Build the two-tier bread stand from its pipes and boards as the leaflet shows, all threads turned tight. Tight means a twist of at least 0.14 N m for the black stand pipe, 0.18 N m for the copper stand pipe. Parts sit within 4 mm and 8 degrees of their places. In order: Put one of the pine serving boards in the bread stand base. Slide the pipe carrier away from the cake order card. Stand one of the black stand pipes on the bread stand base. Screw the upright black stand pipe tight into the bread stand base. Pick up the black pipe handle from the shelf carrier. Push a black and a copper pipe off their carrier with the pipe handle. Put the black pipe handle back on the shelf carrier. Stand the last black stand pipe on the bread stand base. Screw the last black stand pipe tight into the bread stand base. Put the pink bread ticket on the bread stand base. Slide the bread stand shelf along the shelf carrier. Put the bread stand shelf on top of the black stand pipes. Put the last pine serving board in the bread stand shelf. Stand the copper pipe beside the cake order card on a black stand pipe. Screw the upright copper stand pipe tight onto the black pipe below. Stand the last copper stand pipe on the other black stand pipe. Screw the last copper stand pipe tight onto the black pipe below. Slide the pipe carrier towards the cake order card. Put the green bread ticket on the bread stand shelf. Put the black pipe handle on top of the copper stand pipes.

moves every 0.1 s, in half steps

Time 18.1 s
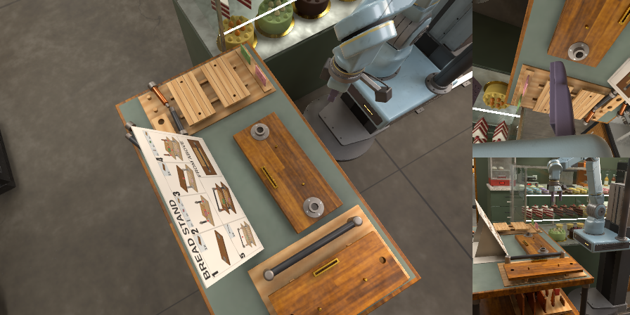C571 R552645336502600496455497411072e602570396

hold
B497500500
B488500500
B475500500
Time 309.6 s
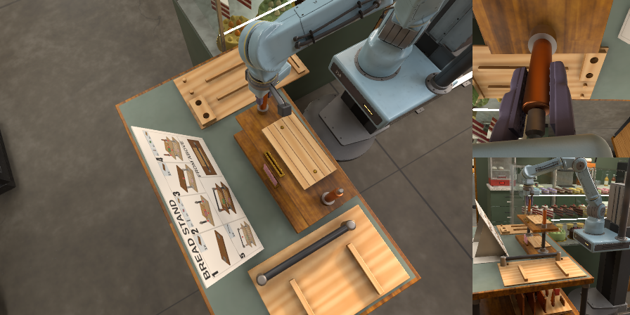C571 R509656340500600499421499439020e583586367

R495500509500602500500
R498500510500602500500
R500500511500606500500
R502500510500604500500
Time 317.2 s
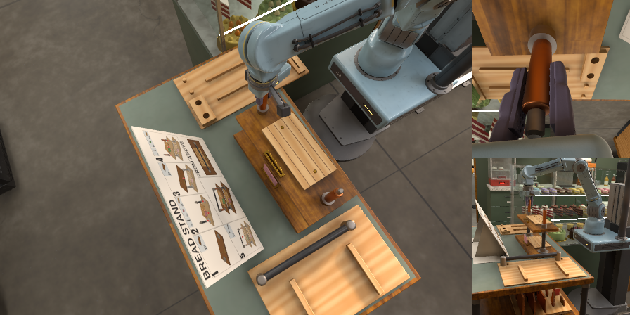C571 R509656341500600499420499441020e585587363

R497500508500606500500
R498500510502604499500e506514475
R500500511502608499500
R502500510500606500500
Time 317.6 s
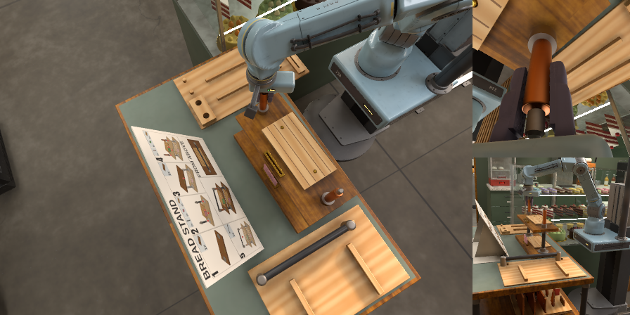C571 R508656343500600499401500516020e586590358

R504500509502608499500
R506500508502608499500
R508500507500608500500
R508500507502608499500
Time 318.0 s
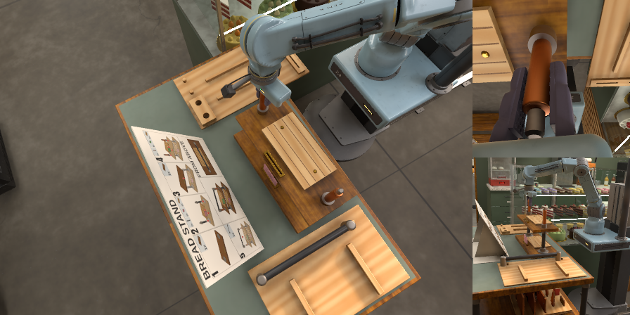C571 R509656344500600499443501582020e589591355

R509500505502604499500e511514475
R510500502500604500500e515520469
R509500500502602499500e512518473
R511500500502602499500e511514480
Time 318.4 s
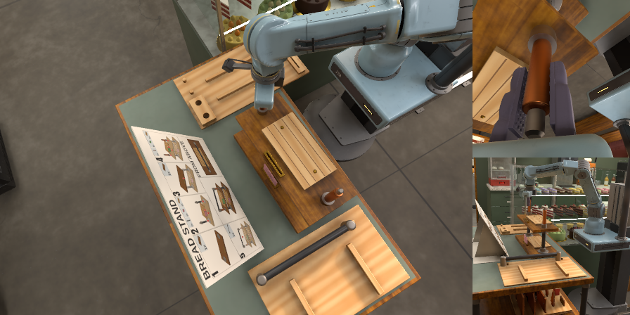C571 R511656345500600499518501598020e591595349

R510500498500600500500e510512482
R509500496500600500500
R506500495500600500500
R506500493500598500500
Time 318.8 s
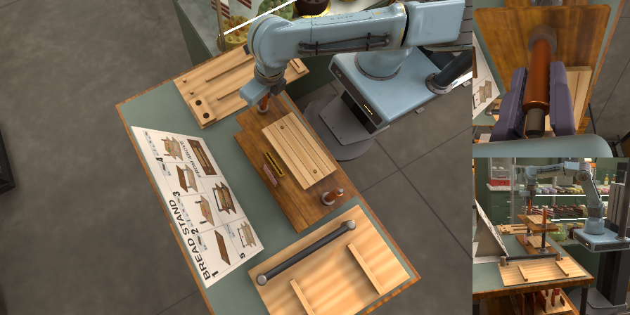C571 R512657344500600499580501560020e593597346

R505500491500598500500
R503500492500598500500
R501500493500600500500
R500500491500600500500
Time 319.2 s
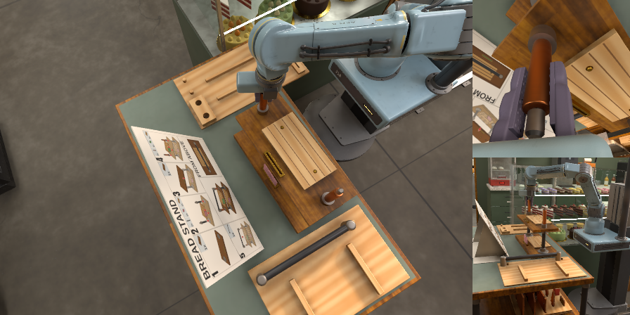C571 R513657342500600499599500490020e594600343

R499500492500598500500e498516486
R497500493500596500500e496534471
R498500495500572500500e497536469
R499500498500532500500
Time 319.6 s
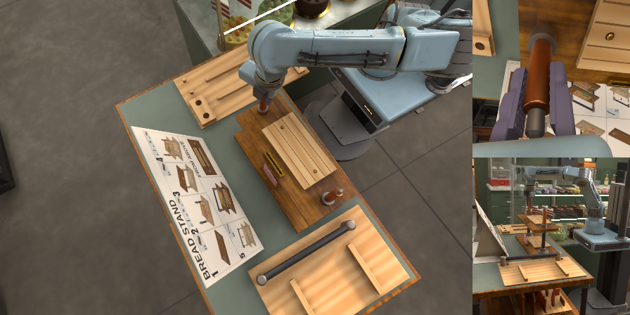C571 R512657341500600499577499436020e594605338

hold
hold
R500500500500500500510
R500500500500500500509
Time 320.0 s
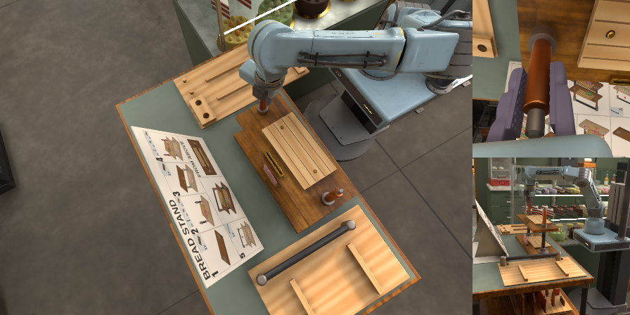C571 R512657341500600499576499435026e594606338

hold
hold
R503500501500490500500
R505500502500456500500
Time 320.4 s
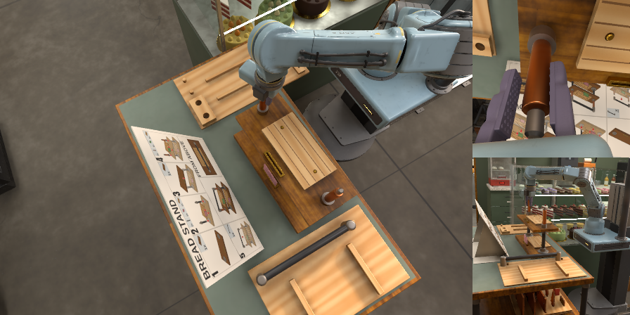C571 R513657341500600499581499441029e594606338

R509500505500424500500e509484511
R508500507500408500500e508468527
R504498509500404500500e503468527
R500498511500406500500
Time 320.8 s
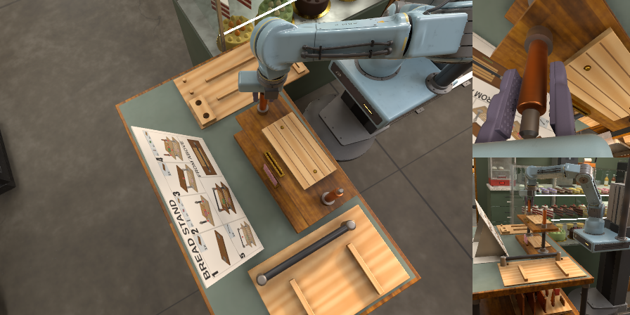C571 R514657342500600499600500506029e595600342

R498500510500406500500
R497500512500406500500
R494500511500404500500
R493500510500402500500
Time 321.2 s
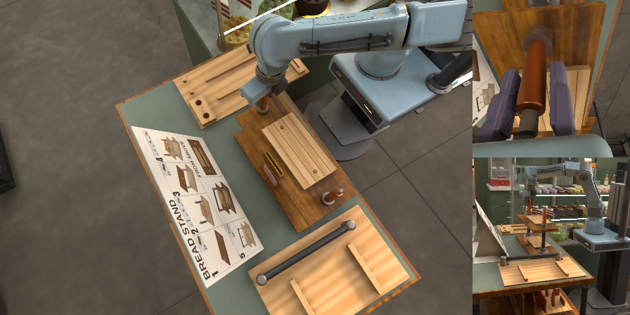C571 R513657345500600499571500570029e594597345

R491500509500402500500e491492513
R489500505500400500500e488494512
R488500503500402500500e487492515
R486500504500398500500e486490517
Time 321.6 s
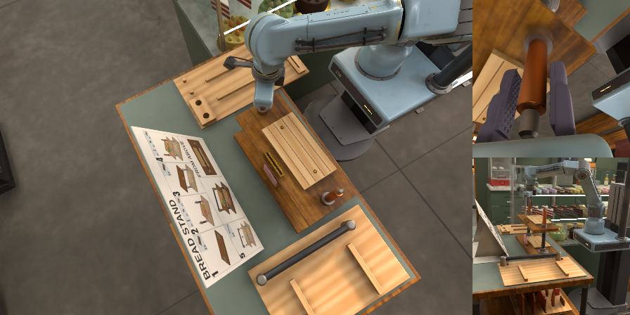C571 R511657346500600500504500600029e592595348

R487500499499398498500e486492517
R487500495499396498500e485494516
R489500494500398500500
R490500493500394500500
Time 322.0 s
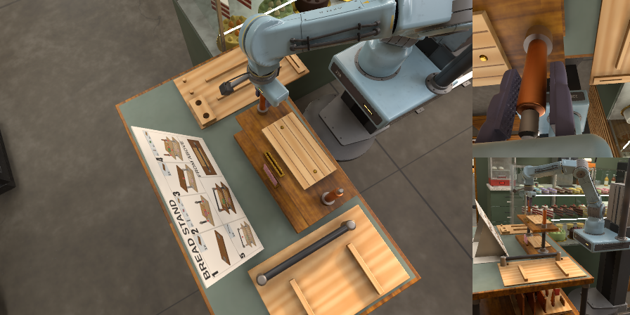C571 R508657345500600500433500574029e589594352

R491500491499392498500
R492500488499392498500
R496500486500392500500
R501500487500392500500
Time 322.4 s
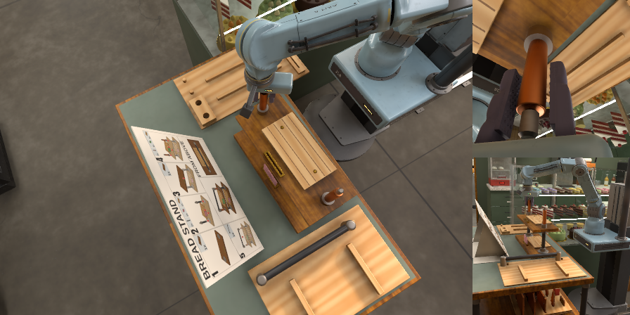C571 R507657342500600500400500501029e586592356

R503500488500392500500e497492512
R503500488500392500500e499492512
R506500489500392500500e498490516
R509500491499394498500e499488518
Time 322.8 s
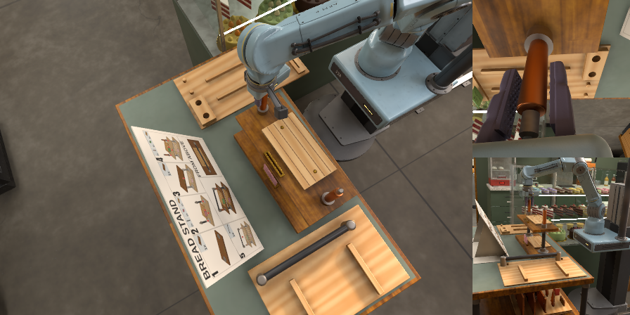C571 R508657340500600499431499428029e585590359

R510500493499392498500
R511500495500394500500
R512500501500394500500
R511500504500410500500
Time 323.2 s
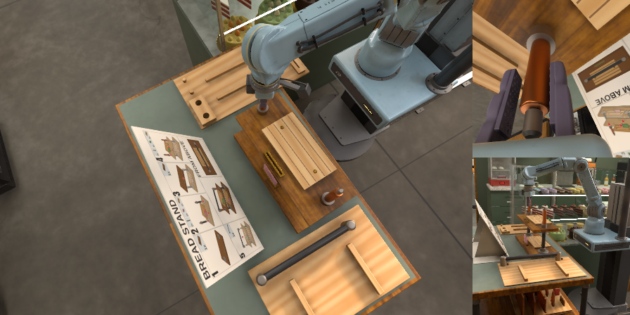C571 R511656339500600499503499400029e585586364

R506500504500450500500
R503500501500484500471
R501500502
hold
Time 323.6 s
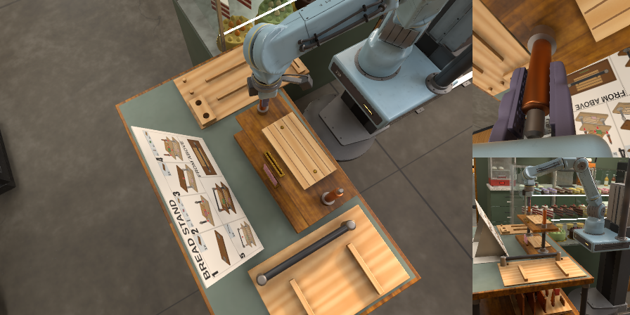C571 R511656340500600499517499402020e585585366

hold
R498500501500514500500
R496500500500554500500
R492500501501592502500
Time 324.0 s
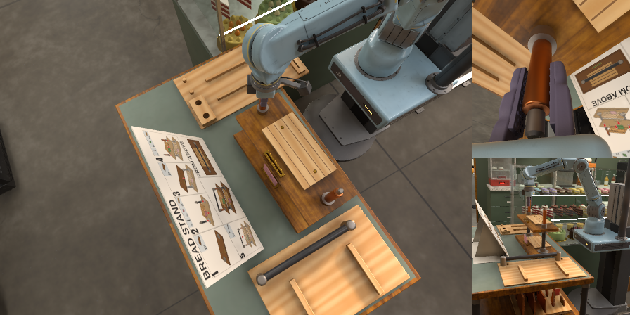C571 R510657340500600499489499401020e585586365

R491500504501606502500
R492500506500606500500
R492500506502608499500e505518472
R493500508503608501500
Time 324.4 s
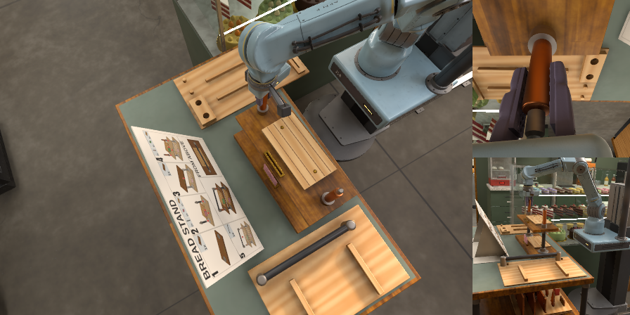C571 R509657341500600499421500439020e586589360

R495500509503608501500
R498500510500610500500
R500500511503608501500
R500500511502606499500
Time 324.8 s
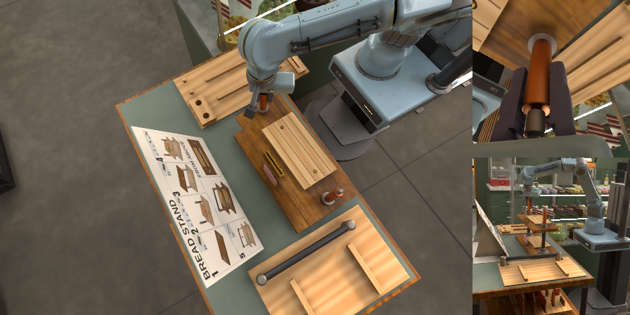C571 R508657342500600499400500507020e587591356

R502500510502606499500
R506500508502604499500
R508500507500604500500e512512477
R508500507502602499500
